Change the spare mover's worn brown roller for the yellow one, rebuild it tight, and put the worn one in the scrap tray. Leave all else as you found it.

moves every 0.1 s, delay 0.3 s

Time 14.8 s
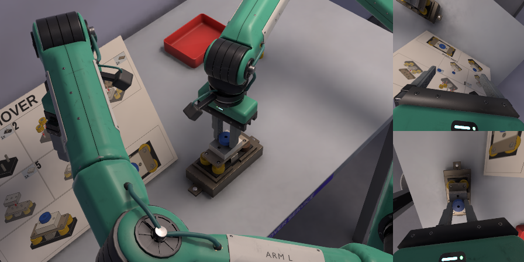C549 R508749457499600500415499552028e558680534 L444712428500600500458500409110e480668343

R502499499500445500500
R502499499500445500500e498510501
R502500499500446500500
R502500499500446500500
R502500499499445500500e499511502
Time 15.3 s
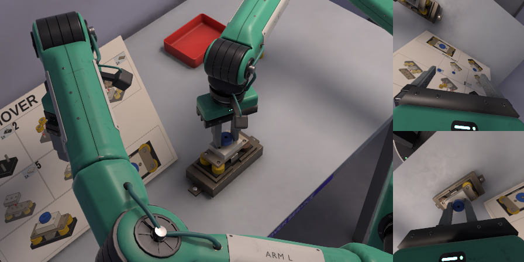C549 R508749457499600500412499452028e557686535 L444712428500600500458500409110e480668343

R502500499499445500500
R502500499499446500500
R502500499499446501500e499507500
R502500499499446501500
R502500499500458500500
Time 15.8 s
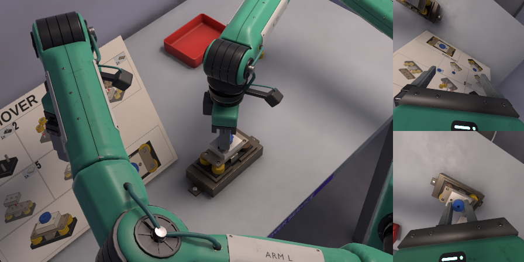C549 R508749457499600500497500400028e556690536 L444712428500600500458500409110e480668343

R502500500500480500500
hold
hold
R502500500500500500510
R502500499500500500509
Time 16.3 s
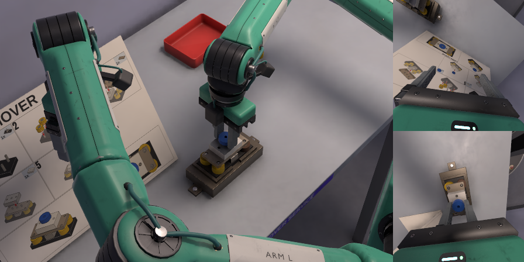C549 R508749457499600500569501428028e556693536 L444712428500600500458500409110e480668343

hold
R501499500
R501499501500504500500
R501499500500524500500
R501499500500544500500
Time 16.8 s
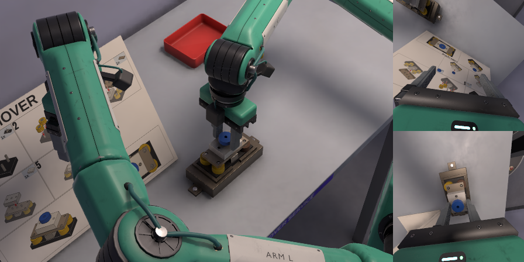C549 R508749456499600500570501428037e556694536 L444712428500600500458500409110e480668343

R501499500500552499500e500492498
R501499500500554499500
R501499500500555500500
R501499500500554500500
R501499500500554500500e501492499
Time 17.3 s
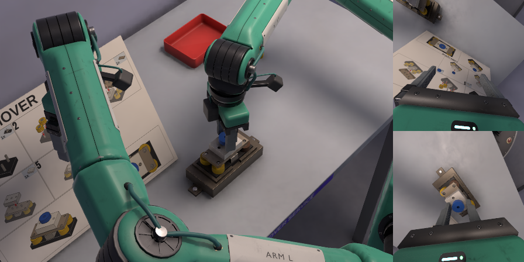C549 R508749456499600500522500402037e556691536 L444712428500600500458500409110e480668343

R501499500500555500500
R501499499500555500500
R501499500500554500500e501491498
R501499500500554500500
R502499500500555500500
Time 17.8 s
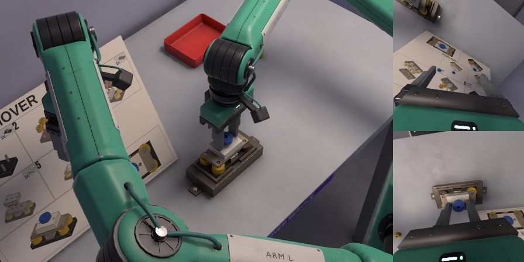C549 R508749456499600500426500432037e556687535 L444712428500600500458500409110e480668343

R502499500500555500500e501490497
R501499500500554500500
R501499499500554500500
R501499499500554500500e501490497
R501500500500554500500
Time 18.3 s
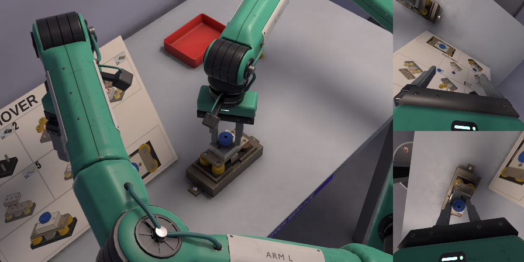C549 R509749457500600500405500530037e557681534 L444712428500600500458500409110e480668343

R501499500500554500500
R501499500500554500500e502488496
R501499500500555500500
R501499500500554500500
R501499500500554500500e501486494
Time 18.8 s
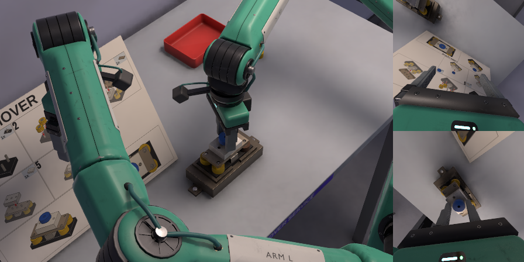C549 R508749456500600500477500597037e558676532 L444712428500600500458500409110e480668343

R501499500500555500500
R501499500501555500500
R502499500500554500500
R501499500500550500500e502486492
R501499500500531500500
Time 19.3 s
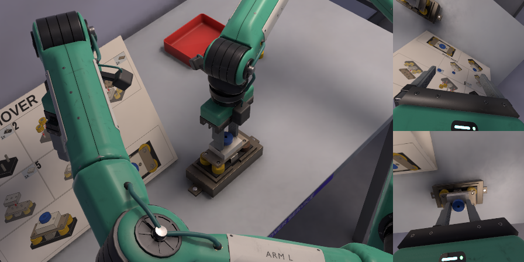C549 R508748456499600500573501568037e559667529 L444712428500600500458500409110e480668343

R501499500500511500500
hold
hold
R501499500500499500463
hold
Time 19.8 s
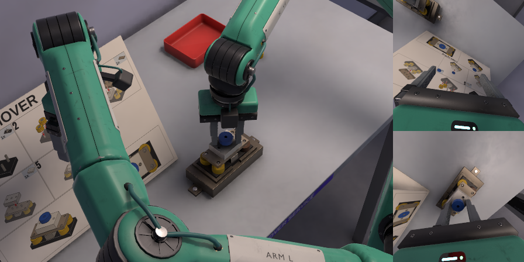C549 R508748456499600500600501505037e561661526 L444712428500600500458500409110e480668343

hold
hold
R502500499500496500500
R502500499500477500500
R502500499500456500500
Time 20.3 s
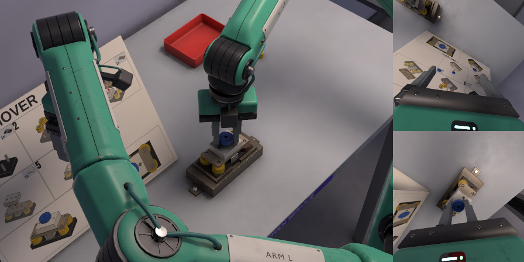C549 R508748456499600500600501506029e561662526 L444712428500600500458500409110e480668343

R502500499500447500500
R502500499500445500500e497516507
R501500499500445500500
R501500499499445500500
R501500499499445500500
